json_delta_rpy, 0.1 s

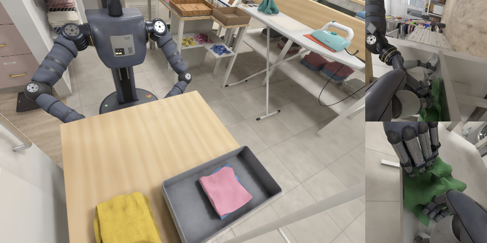R 557 -196 479, -3 -14 -99, 57 81 -13, 40, tips 15 19 124, 21 74 126, 4 74 125, -13 75 122, -28 77 109. L 535 -82 495, 63 -36 -69, 11 92 -38, 0, tips 15 -48 124, 23 -56 127, 2 -52 127, -12 -47 122, -28 -49 110. Base. Camera 1080 -160 1389, -52 36 -77, 44 89 12

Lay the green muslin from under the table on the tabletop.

{"right": {"grip": 0.45}, "left": {"position": {"x": -2.5, "y": 4.2, "z": 3.6}, "rotation": {"roll": -0.4, "pitch": 2.3, "yaw": 2.7}}}
